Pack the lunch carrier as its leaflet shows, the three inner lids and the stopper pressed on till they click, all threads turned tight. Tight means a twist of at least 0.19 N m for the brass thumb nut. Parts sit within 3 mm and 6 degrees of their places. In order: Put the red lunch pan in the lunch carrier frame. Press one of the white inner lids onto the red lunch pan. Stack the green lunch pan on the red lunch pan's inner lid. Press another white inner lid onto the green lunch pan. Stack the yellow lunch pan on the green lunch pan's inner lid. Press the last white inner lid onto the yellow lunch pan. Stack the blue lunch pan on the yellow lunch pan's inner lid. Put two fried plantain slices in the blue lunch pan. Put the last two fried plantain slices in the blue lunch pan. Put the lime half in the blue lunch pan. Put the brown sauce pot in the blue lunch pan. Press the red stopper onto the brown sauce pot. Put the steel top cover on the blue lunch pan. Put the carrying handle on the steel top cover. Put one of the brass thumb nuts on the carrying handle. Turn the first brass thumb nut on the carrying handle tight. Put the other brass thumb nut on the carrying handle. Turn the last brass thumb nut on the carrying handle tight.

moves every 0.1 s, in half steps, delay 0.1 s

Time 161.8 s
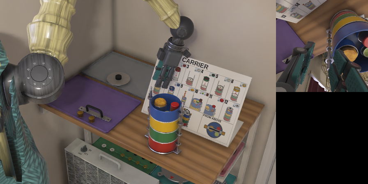C536 R526715572473596495517499401041e459572579

R447532618504472491505e435528532
R448538620505472490500
R449540621505472490504
R448542620507472491500
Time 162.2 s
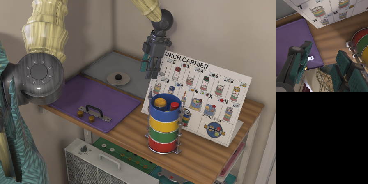C536 R515722598482598492538499407050e444578587

R450542619507472491504e455540527
R450544619507472491500
R451546616508472493505
R451548616509472492500
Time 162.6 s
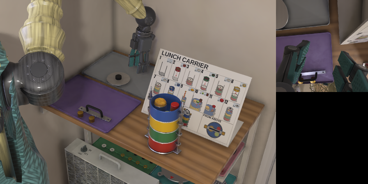C536 R504732624489599491557499418059e432588594

R452548618509472492500e469552526
R450548619509472492503e475556524
R452548615510474494500
R456544606509476495500
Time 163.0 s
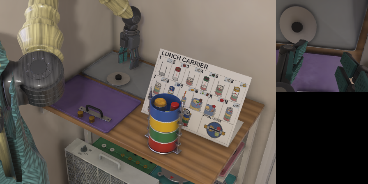C536 R493744652497600495574499433064e423605601

R462538595509478495500
R470530571507484496500
R481520546506488499500
R493508523
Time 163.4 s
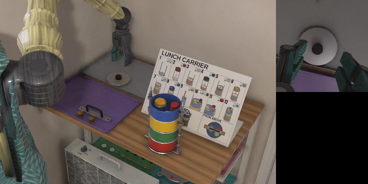C536 R486751667500600498582499443064e419614604

hold
hold
R502498499502500499500
hold
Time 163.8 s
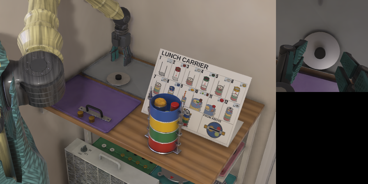C536 R486751669500600499583500444064e420616605

R499500498502500499493
R495516491
R490534483500500500484e505508504
R487550478
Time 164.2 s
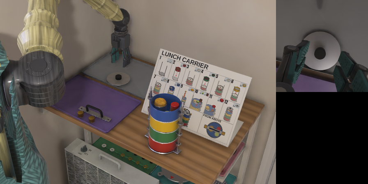C536 R485754668500600500583500444054e419616605

R485558479
R489558481
R494548490
R498542497
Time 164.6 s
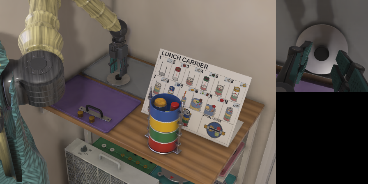C536 R483767664500600500583500444048e420622607

R499534498
R500520500
hold
hold
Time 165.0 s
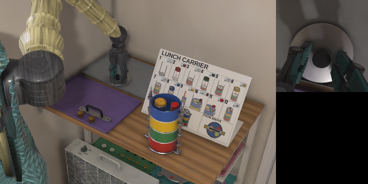C536 R483772664500600500583500444048e421626608

R499496498500500500460
R499498498500500500460
R500500500500500500460
R500500500500500500470
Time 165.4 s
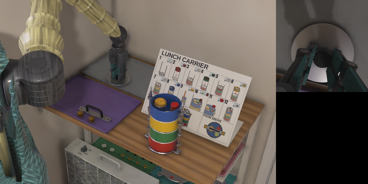C536 R483772664500600500583500444030e421626608

hold
hold
R499478498
R500454496e497462490
R504424488e494438483
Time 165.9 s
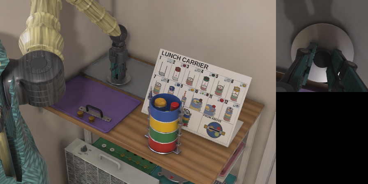C536 R483768664500600500583500444030e421622607

R510404473500502500500e490422476
R517392455e492408467
R524392439e496404463
R532398425e501406460
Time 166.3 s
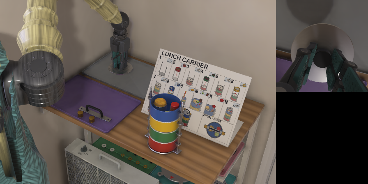C536 R486749657500600501582500443030e420608603

R536406416497502499500e507410456
R542416407
R544422402497502499500
R545430396500504500500
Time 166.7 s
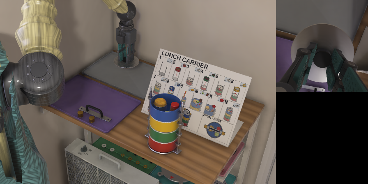C536 R493730638500600501582500443030e422588593

R544436394e527428451
R546440391497502499500e530432452
R548444390497502499500e530438452
R547450388497502499500e533444450
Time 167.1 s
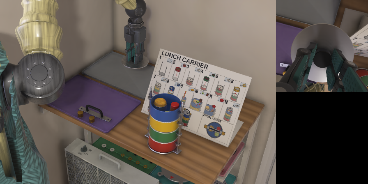C536 R503716616500600501581501441030e427571582

R548456385497504499500
R551460383
R551462383
R551468383499502498500e548456448
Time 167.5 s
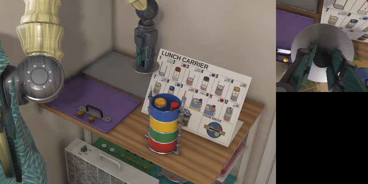C536 R513707591500600501580500439030e436559570

R550472381499504498500e554460447
R552478380e558466449
R552486380497502499500e560474452
R548500390497504499500e566484458
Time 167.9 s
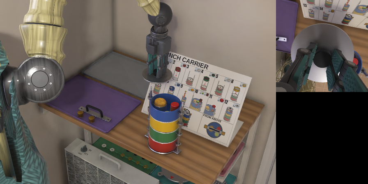C536 R524702566500600501578501438030e448549558

R539512406e558498479
R527522437e539514507
R513526464e530518515
R505516485
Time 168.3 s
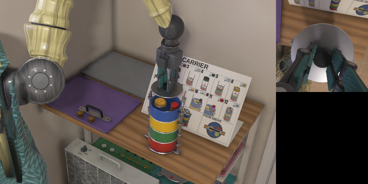C536 R531705548500600501577501437030e461548552

hold
hold
hold
R495514503
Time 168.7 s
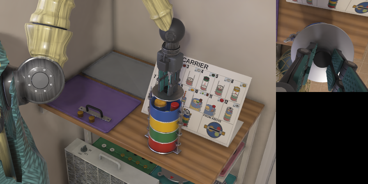C536 R532706547500600500577500437030e463549553

R492530507
R494544506501500502500
R497548502
R499538498
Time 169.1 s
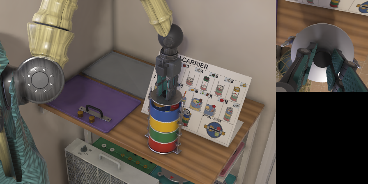C536 R531714548499600500577501437030e468551554

R499524498
R497516499
R496512500
R497508499
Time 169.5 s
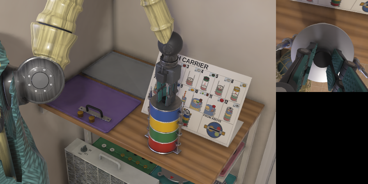C536 R530720548500600501577501437030e477554554

hold
hold
R499504498500500500512
hold
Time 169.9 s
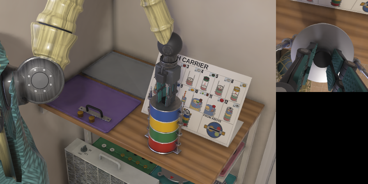C536 R530720548500600501577501437030e477554553

R500502500
hold
hold
hold
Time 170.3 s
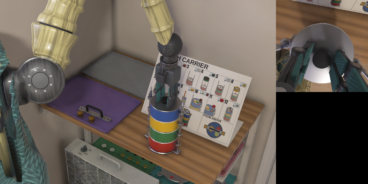C536 R531721548500600501577501437042e477554553

hold
R499476498e476488496
R496452500500502500500e446480500
R482432509500508500500e411476511
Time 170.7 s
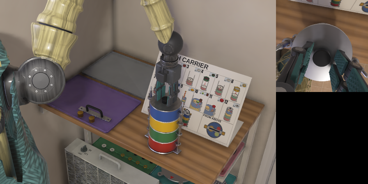C536 R531717548499600501577501437042e476553553

R465428519499520498500e385482522
R437444535500536500500e367498538
R416472550500552500509e355518554
R401502564498562501500e358536562
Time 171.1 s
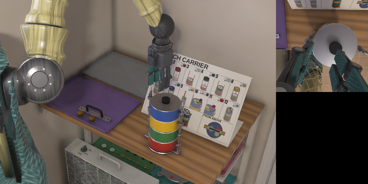C536 R521704554500600501563501422042e452550557

R391526568499568503516e365550562
R390544566501568502500e379558559
R394554564501568502507e388562551
R397564562501566502500
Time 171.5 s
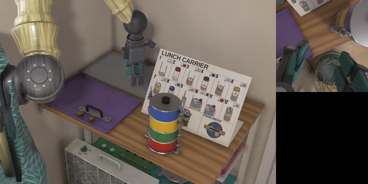C536 R496712570501600500511500401065e416563573

R402572561501562502504
R405578559502558503500
R411584553502556503500
R425584545501548502500
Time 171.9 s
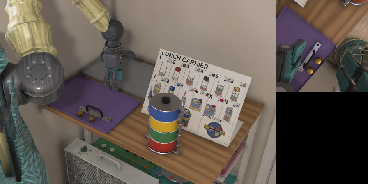C536 R476729583501600499467499405069e397579581

R440580536501538502500
R462564523503524501500
R483546510503512501500
R494524501
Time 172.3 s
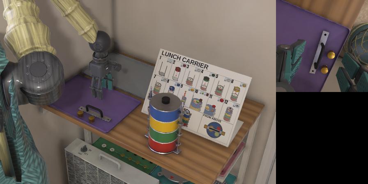C536 R467742588501600499450500413070e392588586

R498508501
hold
hold
hold
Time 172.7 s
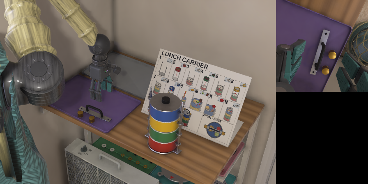C536 R467744589500600500449500414070e393590587

hold
R502500499
hold
R500500500
hold
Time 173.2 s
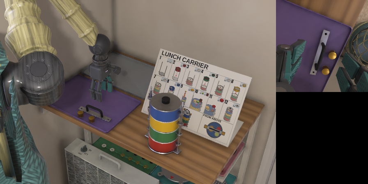C536 R467744589500600500449500414070e394590587

R500500500
hold
R494512501500500500479
R486532504
R481548507500500500461
R481558507
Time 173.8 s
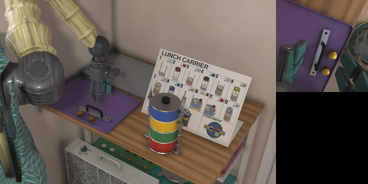C536 R466747589500600500449500414056e393593589

R484560505500502500496
R492554502
R496548500
R499544498
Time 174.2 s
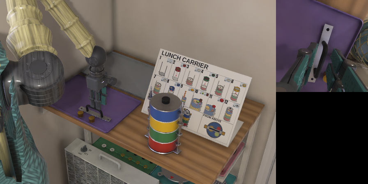C536 R463760590500600499448500414028e394603594

R500530500
R499514498
hold
R497500499
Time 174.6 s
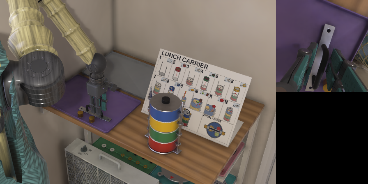C536 R463766590500600500448500414028e395609597

R498500501500500500472
hold
hold
hold
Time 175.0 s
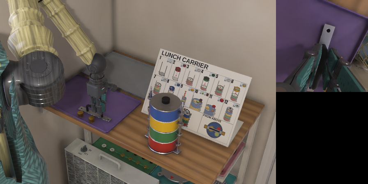C536 R463766590500600500448500414011e395609597

hold
hold
R505480504
R515460510
R541442522
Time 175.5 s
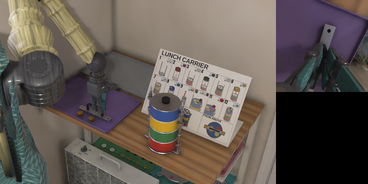C536 R464763591500600500449500414010e396605596

R567430530501502502500
R588422534501504502500e549452492
R596418528500504500500
R600414515499504498500
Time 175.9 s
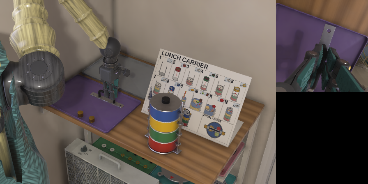C536 R482747598499600500447500415010e406595594

R598410497499504498500
R595408476502504499500
R588410456502504499500
R581414440500506500500
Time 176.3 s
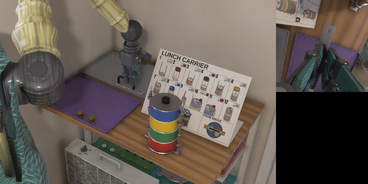C536 R500730594500600500444500417010e413588592

R573414428499506498500
R566418416499504498500e542450468
R564424408499504498500e545450466
R563428404499506498500e546456468
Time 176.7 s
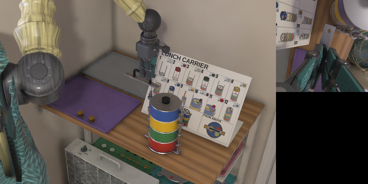C536 R516712578500600500442500419010e423576585

R562434402498506501500e550462470
R567442406498504501500e559468474
R572452410499504498500e566474477
R568478427499506498500e571488486
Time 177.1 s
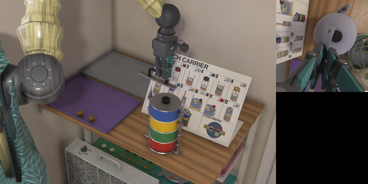C536 R532697555500600501438500421010e439565577

R557504447e569502494
R536526471e557510501
R515534491e540512504
R503522498e519508505
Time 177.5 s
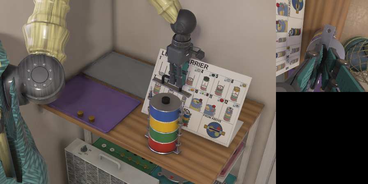C536 R540700547499600500437500423010e450566576

Re505502501
hold
hold
hold
